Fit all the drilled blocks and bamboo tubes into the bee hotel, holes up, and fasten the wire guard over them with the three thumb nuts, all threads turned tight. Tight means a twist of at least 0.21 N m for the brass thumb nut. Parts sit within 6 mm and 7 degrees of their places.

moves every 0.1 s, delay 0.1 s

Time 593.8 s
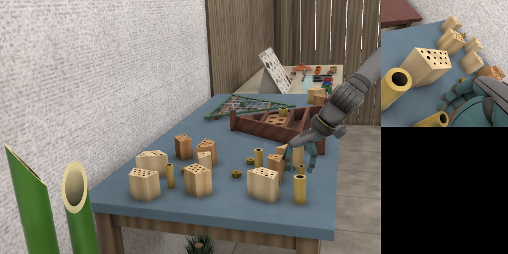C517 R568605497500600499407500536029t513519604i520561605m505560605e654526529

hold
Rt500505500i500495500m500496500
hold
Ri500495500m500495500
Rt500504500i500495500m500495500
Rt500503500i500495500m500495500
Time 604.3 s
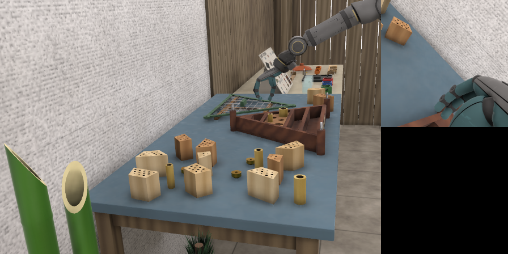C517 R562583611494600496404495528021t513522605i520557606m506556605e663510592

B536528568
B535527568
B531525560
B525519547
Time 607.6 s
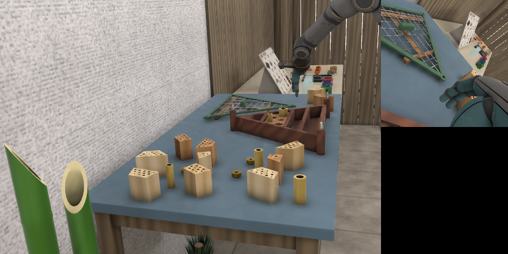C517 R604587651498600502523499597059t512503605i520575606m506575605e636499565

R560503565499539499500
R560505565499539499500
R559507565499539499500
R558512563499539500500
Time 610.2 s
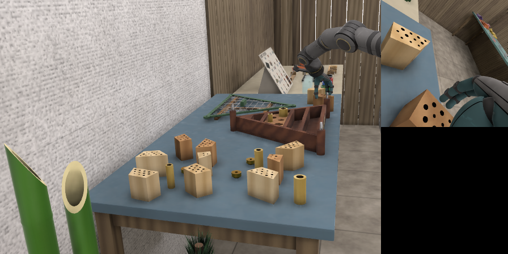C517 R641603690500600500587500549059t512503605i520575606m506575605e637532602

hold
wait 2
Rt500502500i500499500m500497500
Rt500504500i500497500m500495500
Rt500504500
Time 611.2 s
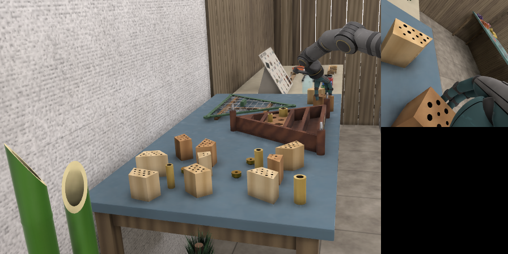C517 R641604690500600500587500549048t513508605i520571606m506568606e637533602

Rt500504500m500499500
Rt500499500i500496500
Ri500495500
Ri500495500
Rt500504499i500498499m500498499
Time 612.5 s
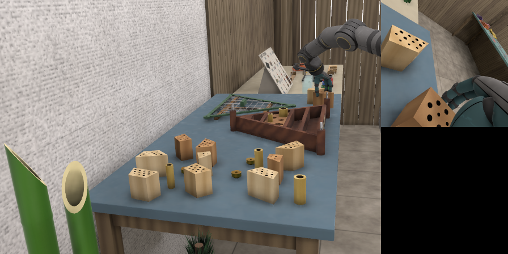C517 R641599690500600500587500550041t513511605i520565605m505565605e637530601

R489437472500459500500
R485447461500448500500
R481457452500442500500
R477469445500440500500
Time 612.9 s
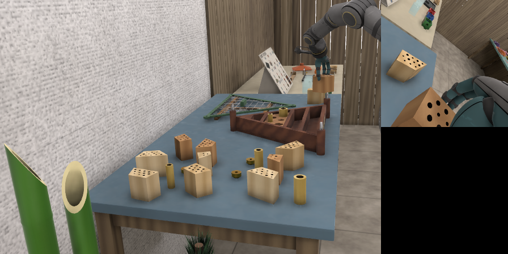C517 R638579684500600501565500576041t513511605i520565605m505565605e639508588

R475478441500439499500
R473487438500439499500
R473492438500440500500
R474497440500443500500
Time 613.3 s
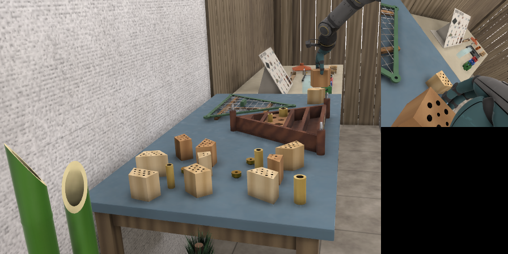C517 R631571666500600500506500600041t512511605i520565605m505565605e654491573

R476500444500446500500
R477504447500448499500
R477508448500448500500
R476514449500448500500e511498499
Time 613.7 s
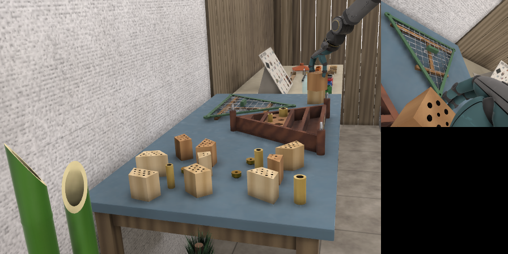C517 R623571648501600500449500586041t512511605i520565605m505565605e668485565

R476524451500448501500
R479532458499455502500
R485538470499469502500
R491535483
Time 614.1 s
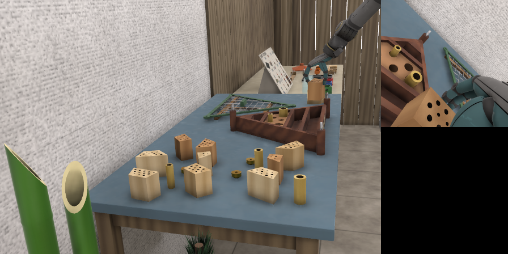C517 R617577633502600501412501548041t512511605i520565605m505565605e670485566

R496524492499493501500
R498513497
hold
R499501500
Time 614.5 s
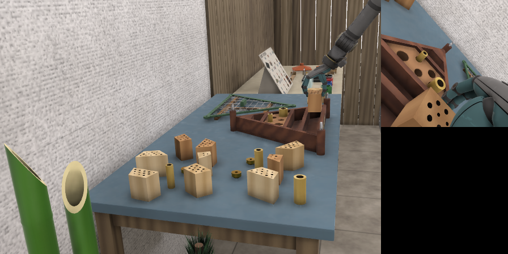C517 R615586628500600501406500534041t512511605i520565605m505565605e669487572

hold
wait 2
R498500501
R497501501501500499500
R497503501
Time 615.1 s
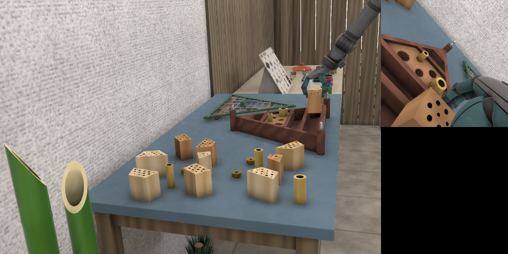C517 R614587629500600500406500534041t512511605i520565605m505565605e669487572

R498505501
R499507501
R500507500
R500507500
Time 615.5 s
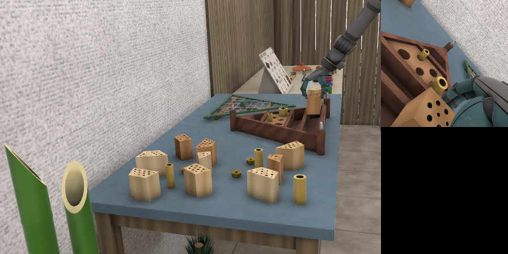C517 R614589629501600501406500534041t512511605i520565605m505565605e669488574

R500507500
R500507500
R500507501
R500507500
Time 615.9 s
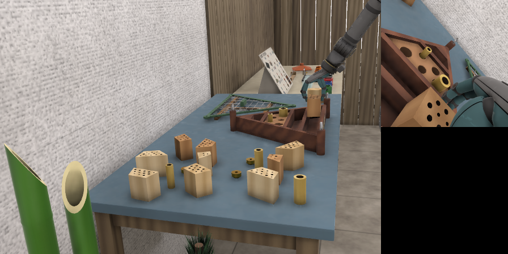C517 R614591629501600501406500534041t512511605i520565605m505565605e669488576

R500507500
R500507500
R500507500
R500507501
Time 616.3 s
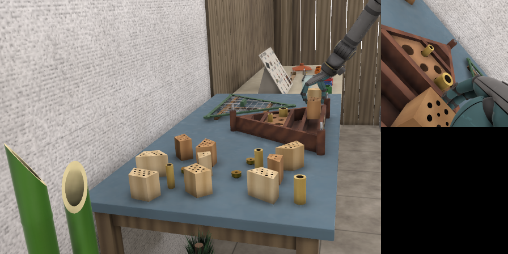C517 R614593629501600501406500534041t512511605i520565605m505565605e669489577

R499507501
R499507501
R499507500
R500507500
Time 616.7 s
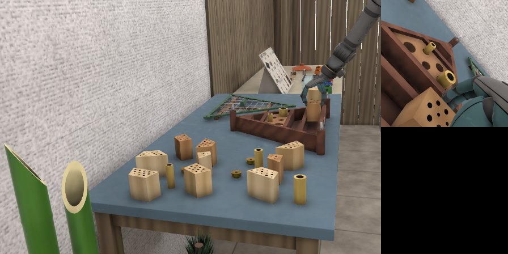C517 R614595629501600501406500534041t512511605i520565605m505565605e669490579

R500508500
R500507500
R500507500
R499507500
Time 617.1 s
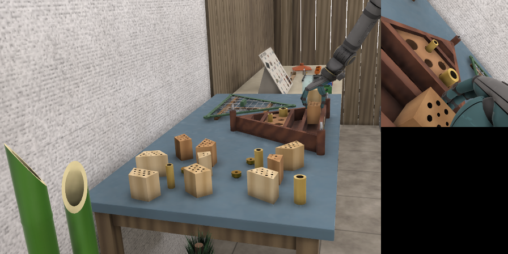C517 R614598629501600501406500534041t512511605i520565605m505565605e669491581

R500507500
R500507501
R500507501
R500507500
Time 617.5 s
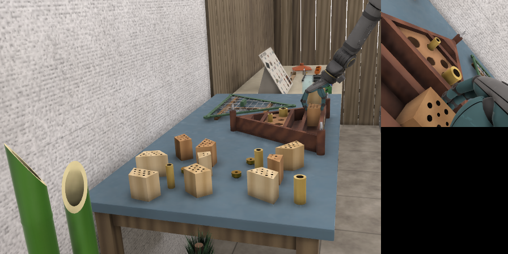C517 R614600629501600501406500534041t512511605i520565605m505565605e669492583

R499506500
R499504500
hold
R500501500
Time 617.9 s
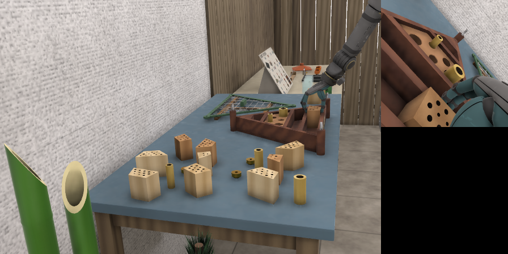C517 R614602629501600501406500534041t512511605i520565605m505565605e670493585

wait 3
R500499500t501514498i499493499m500493498
R500498501t500502500i500499500m500499500
R500497501t500499500i500501500m500501500
R500495501t500499500i500502500m500502500
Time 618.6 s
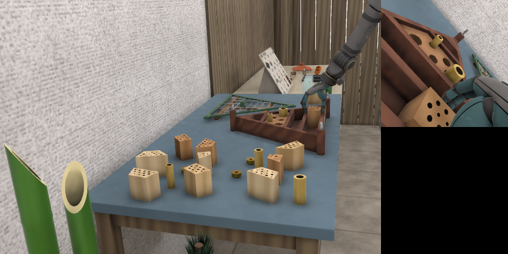C517 R614602629501600501406500534043t512509605i520565605m506566605e670493585

R499486499t500499500i500502500m500502500
R495476496t500498500i500503500m500502500
R480471484t500497500i500503500m500503500
R463471470
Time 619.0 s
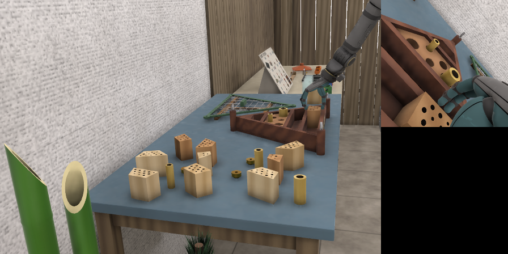C517 R613597629501600501406500534048t512507605i520568605m506568605e669491582

R448479456t501500500i500502500m500502500
R441487448t500501500
R438493443t500502500m500501500
R439497442500501501500
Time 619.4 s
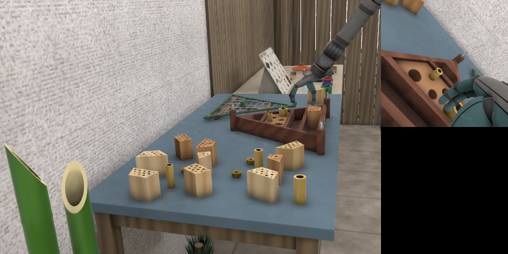C517 R599591616501600501406501534051t513506605i520570605m506570605e665488574

R443498442
R448499444
R452499445e468503465
R455499444499500500500e468504459
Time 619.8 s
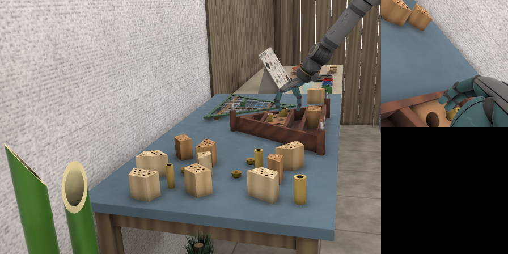C517 R582591599501600501407500535050t512508605i520570605m506571605e657488568

R457498441e471506453
R458498436
R458498431500501501500t500502500i500497500m500497500
R458498426500501501500t500505500i500495500m500495500
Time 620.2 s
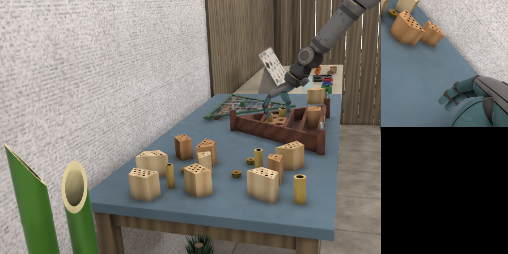C517 R569591581501600500406501535050t512508605i520570605m506570605e647490555

R459498423m500495500
R462499421t500504500i500496500m500496500
R464501420t500501500i500499500m500499500
R467506420500500501500t501508499i500496499m500496499
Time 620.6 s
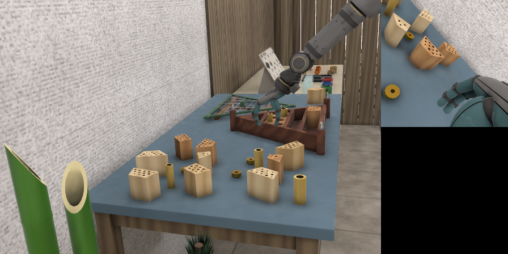C517 R556591558501600500407501536040t513512605i520565605m506565605e641496534

R470511425t500501500i500499500m500499500
R477519440t500508499i500495500m500495499
R484523458t500499500i500501500m500501500
R492519478i500501500
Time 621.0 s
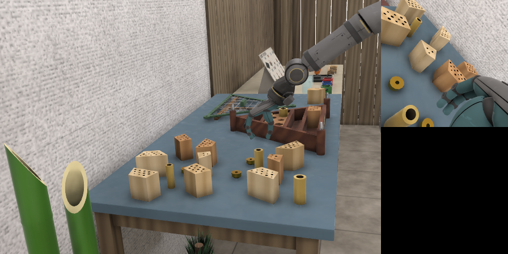C517 R547595536501600501407500536032t513517604i520562605m506562605e639507517

R496511490
R499504497
hold
hold
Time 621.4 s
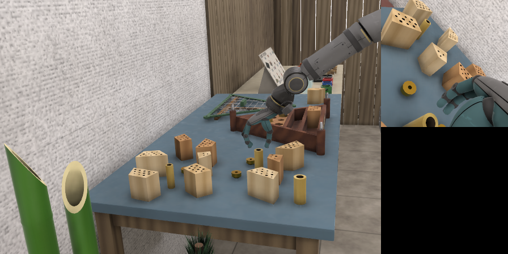C517 R546598532500600500407500536036t513515604i520564605m506564605e638512513

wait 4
R500500502
hold
hold
hold
R500505501499501500500
R500511501
R500517501
R500519501
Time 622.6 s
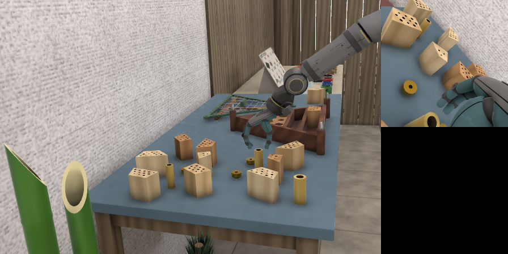C517 R546600532500600500407500537036t513515604i520564605m506564605e637512513

R500514501
R500508501
hold
hold
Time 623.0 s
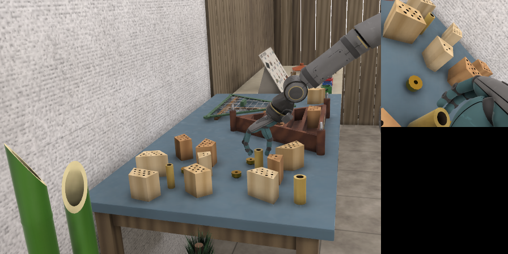C517 R546605532500600500407500537036t513515604i520564605m506564605e635514513

hold
hold
Rt500505500i500495500m500496500
hold
Rm500496500
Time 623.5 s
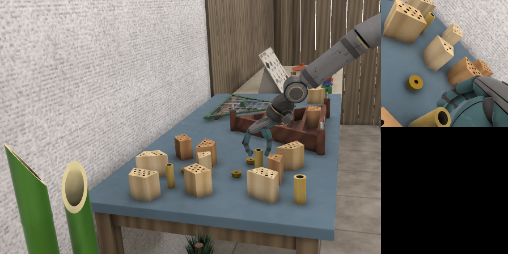C517 R546605532500600500407500537032t513517604i520562605m506562605e635514513

Rt500504500i500495500m500496500
Ri500495500m500496500
Rt500503500m500496500
Rt500504500i500495500m500496500
